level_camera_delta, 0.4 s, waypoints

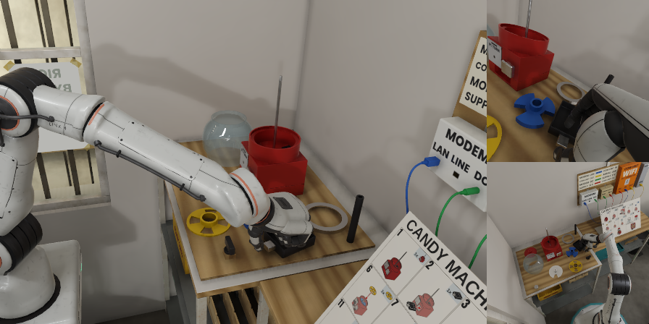R 98 657 766, -6 96 27, 83 -10 54, 25, tips 21 34 176, 22 99 178, 9 62 105, -14 57 94, -30 55 84. Base. Camera 701, 3 51 86, 100 -5 0

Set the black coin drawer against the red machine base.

R500510500500500500499t500499500i500499500m500500500r500500500l500500500 B500500500
